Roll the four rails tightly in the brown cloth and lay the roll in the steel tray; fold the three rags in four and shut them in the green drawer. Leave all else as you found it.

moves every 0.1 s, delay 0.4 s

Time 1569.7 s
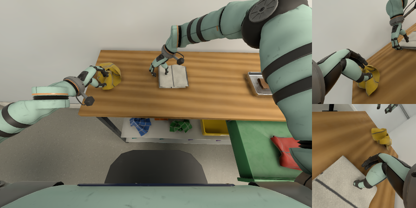C561 R504621354518598499402518500045t512510604i518568605m503569605e553533307 L446598328530587539490543410024t513479604i518443605m503442605e371577246 E500555

hold
R503499499i500501500 L503499500
hold
R502499499
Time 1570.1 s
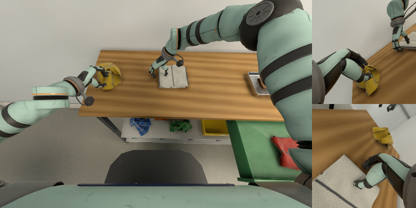C561 R504622354517598500402517500045t512510604i518568605m503569605e553533307 L446598328530587539490543410024t513479604i518443605m503442605e371577246 E500555

hold
hold
R503499499t500503500i500496500m500497500
R505499499t501505500i500497500m500499500
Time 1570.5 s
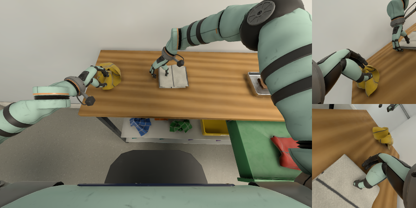C561 R505622354517598500402517500046t512510604i518569605m503569605e554533307 L447598328530587539490543410024t513479604i518443605m503442605e371578246 E500555

R506500499t501510499i500494499m500497499
R505500499t501511498i500494499m500496499
R505499498t501514497i500490499m500494499
R505499498t500509499i500493500
R505499499t500510498i500492499m500494499
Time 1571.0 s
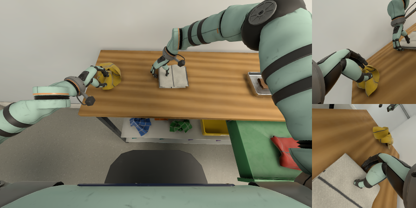C561 R506622354517598500402517500041t513513604i518567605m503567605e554533307 L447598328530587539490543410024t513479604i518443605m503442605e371578246 E500555

R505499499t500508499i500493499m500494500
R505498499t500508499i500494499m500494500
R505498499t500506499i500495499m500495500
R503499499t500506498i500495499m500495499
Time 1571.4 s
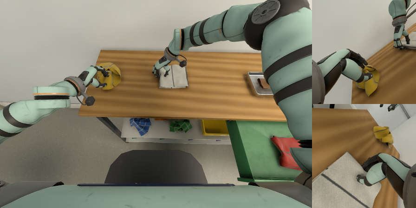C561 R508622354517598500402517500020t514527602i518558604m503561604e555533307 L446598328530587539490543410024t513479604i518443605m503442605e371578246 E500555

Ri500495499m500495499
Rt501505499i500495499
Rm500497500
Ri499495499m500497500
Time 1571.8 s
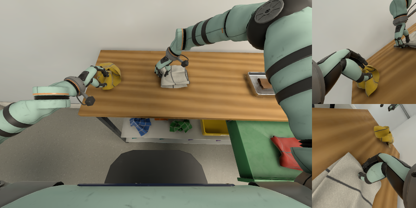C561 R509622354517598500402517500006t514535601i518551603m503555604e557533307 L446598328530587539490543410024t513479604i518443605m503442605e371578246 E500555

Rt501506498i499494498m500496499
R502498499i499493498
Rt501507498i500493498
hold
R501498499m500496499
R501494499t501508497i500493498
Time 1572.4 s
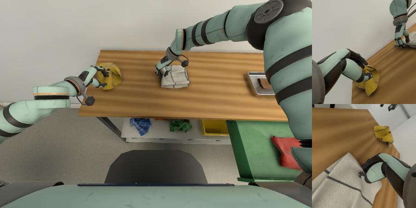C561 R509622354517598500402517500002t513536602i517550604m503551604e557533307 L446598328530587539490543410024t513479604i518443605m503442605e371578246 E500555

R502490498
R502488498
R503488499i499493498m501496499
R503488499t502509497
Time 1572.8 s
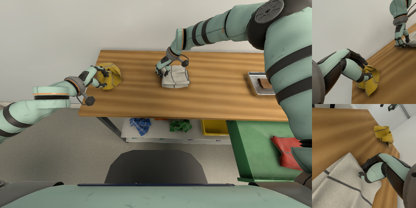C561 R509622354517598500402517500002t513536602i518549604m503550604e557532307 L446598328530587539490543410024t513479604i518443605m503442605e371578246 E500555

R502488499
R502488499i500493497
R502489499t502510496m500496499
R502493499i500492497
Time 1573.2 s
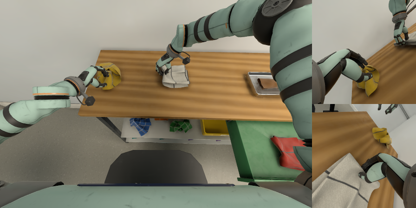C561 R510618354517598500402517500001t513535602i518548604m503549604e558529306 L446598328530587539490543410024t513479604i518443605m503442605e371578246 E500555

hold
hold
hold
R504488497500500502500
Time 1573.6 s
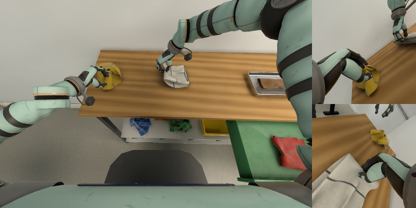C561 R511613354517598500402517500000t513535603i518548604m504549604e559526306 L446598328530587539490543410024t513479604i518443605m503442605e371578246 E500555

R508478495500500503500
R510475494500500503500
R510476494500500503500t502511496
R510476494500500503500
R510476494500500503500
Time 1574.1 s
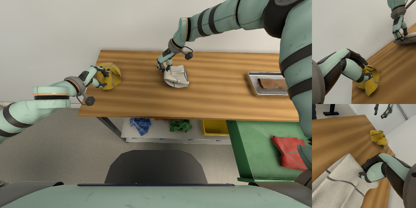C561 R512610354516599500401516500000t513535603i518548604m504549605e562522304 L447598328530587539490543410024t513479604i518443605m503442605e371578246 E500555

R515479492499500503500m500496498
R520482488499499503500
R522483487500499504500
R523483487500500504500
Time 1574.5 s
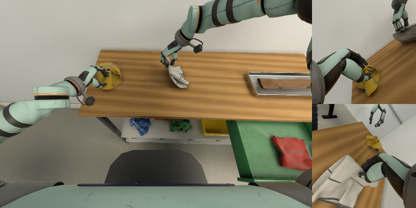C561 R515600352511599501401511500000t513535603i518548604m504549605e569515301 L446598328530587539490543410024t513479604i518443605m503442605e371578246 E500555

R522483486499500503500
R522483486499500503500 L501498499
R522484487499500503500
R522484487499500503500e526499485
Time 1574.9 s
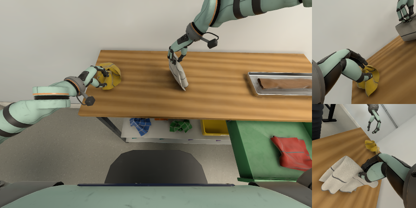C561 R522593348507600501400507500000t513535603i518548604m504548605e577511297 L446598328530587539490543410024t513479604i518443605m503442605e371578246 E500555

R524489485499500503500
R527494483500500502500
R528495482500500502500e527504482
R527496482e527506481
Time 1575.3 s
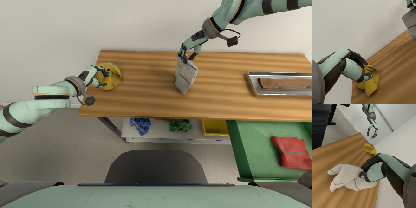C561 R532586342502600500400502500000t513535603i518548604m504548605e588506291 L447598328530587539490543410024t513479604i518443605m503442605e371578246 E500555

R527496483499501501500e526509481
R527496483499501502500e525509479
R527496482
R526496482499500502500
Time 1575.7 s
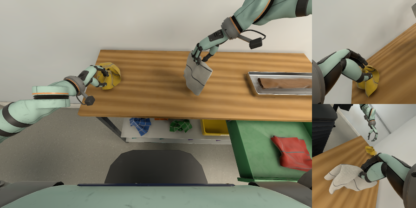C561 R543583335498600501400498500000t513535603i518548604m504548604e601507282 L446598328530587539490543410024t513479604i518443605m503442605e371578246 E500555

R526495483e520510477
R527496482500500501500
R527498480500500502500
R526500478
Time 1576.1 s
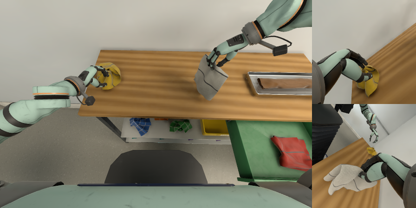C561 R554582328495600500400495501000t513535603i518548604m504548604e612510272 L446598328530587539490543410024t513479604i518443605m503442605e371578246 E500555

R527501476499501501500
R527501475499501502500
R526501476
R526501476500500501500
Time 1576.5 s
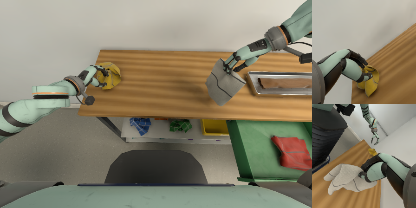C561 R566580320492600501400492501000t513535603i518548604m504548604e620513260 L446597328530587539490543410024t513479604i518443605m503442605e371578246 E500555

R527501476500500502500
R527501476499500502500
R526501476499500501500
R525502476499500501500
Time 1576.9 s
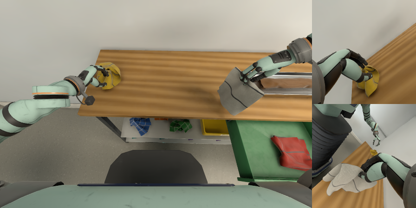C561 R579582309489599501401489502000t513535603i518548604m504548604e627519242 L446597328529587539490543410024t513479604i518443605m503442605e371578247 E500555

R521504475
R517506473
R514507472
R514508472
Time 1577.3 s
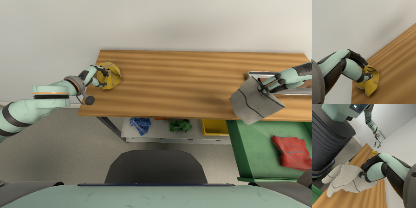C561 R589582300487599501401487503000t513535603i518548604m504548604e629524232 L446597328529587539490543410024t513479604i518443605m503442605e371578247 E500555

R514508472
R514508472
R514508472
R513509474
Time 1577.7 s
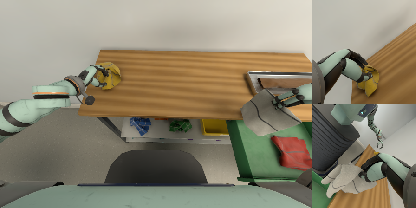C561 R598586287486599501401486503000t513535603i518548604m504548604e629529217 L446597328529587539490543410024t513479604i518443605m503442605e371578247 E500555

R509515481e496493490
R503520488e499490502
R501523492e501491507
R501524492e502492509
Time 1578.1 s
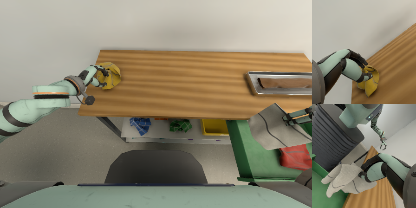C561 R604590276486599501401486503000t513535603i518548604m504548604e627530209 L446597328529587539490543410024t513479604i518443605m503442605e371578247 E500555

R501523492e502493510
R501523491e502493512
R501524491e503496514
R501521492e503496514
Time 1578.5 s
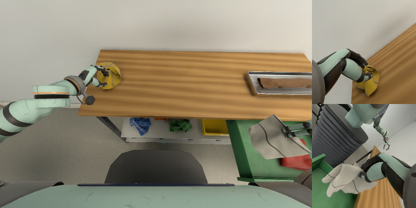C561 R607600270486599500401486503000t513535603i518548604m504548604e626527209 L446598328529587539490543410024t513479604i518443605m503442605e371578247 E500555

R500512495e501496508
hold
hold
R500498499
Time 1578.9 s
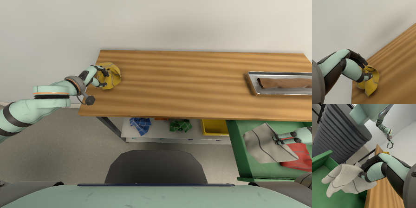C561 R607610267486599500401486503000t513535603i518548604m504548604e627525214 L446598328529587539490543410024t513479604i518443605m503442605e371578247 E500555

hold
hold
hold
hold
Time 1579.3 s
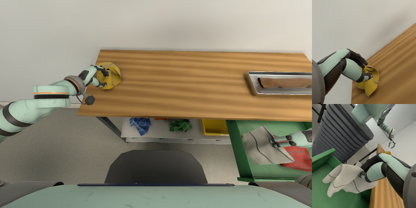C561 R607614265486599500401486503000t513535603i518548604m504548604e628524216 L446597328529587539490543410024t513479604i518443605m503442605e371578247 E500555

hold
hold
hold
hold
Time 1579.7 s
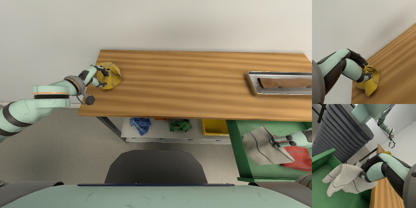C561 R607614265486599500401486503000t513535603i518548604m504548604e628524216 L446597328529587539490543410024t513479604i518443605m503442605e371578247 E500555

hold
R509498499500503498500
R519497499500505496500e499495500
R523497499500505496500
R523498499500506496500
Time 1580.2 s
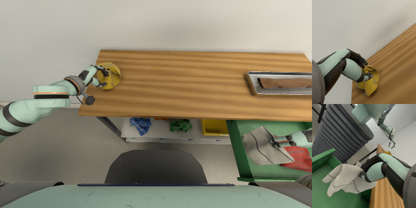C561 R607614265486599500401486503000t513535603i518548604m504548604e628524216 L446597328529587539490543410024t513479604i518443605m503442605e371578247 E500555

R523498499499506495500
R523497499499505495500
R522497499500505495500
R522497499500506495500
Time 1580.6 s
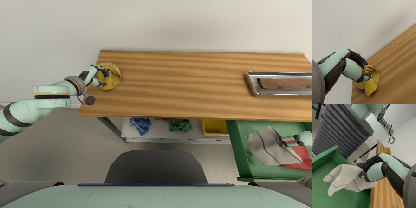C561 R616614266491600501401491510000t513535603i518548604m504548604e627523216 L446598328529587539490543410024t513479604i518443605m503442605e371578247 E500555

R519500499499505494500
R516503499499503494500
R515504499499503494500
R515504499498503494500
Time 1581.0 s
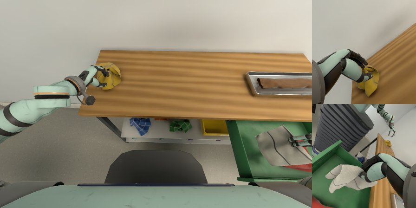C561 R628613265499600500402499520000t513535603i518548604m504548604e627522215 L446598328529587539490543410024t513479604i518443605m503442605e371578247 E500555

R514505499498503493500
R513505499499503493500
R508507499499502494500
R502509499499500495500
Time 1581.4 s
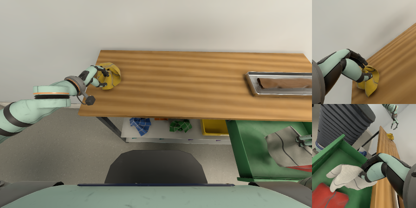C561 R634615265506600498403507524000t513535603i518548604m504548604e627522216 L446598328529587539490543410024t513479604i518443605m503442605e371578247 E500555

R499510499499500496500
R497511499499500496500
R490512499499498495500
R483513500499496495500
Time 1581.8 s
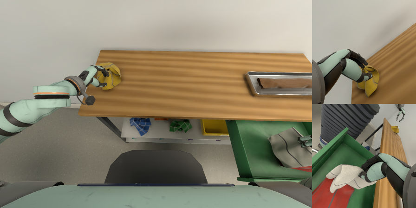C561 R639619265516599495405517527000t513535603i518548604m504548604e628522219 L446598328529587539490543410024t513479604i518443605m503442605e371578247 E500555

R480514500500496496500
R480514499500496496500
R482513499499496497500
R484513500500496499500
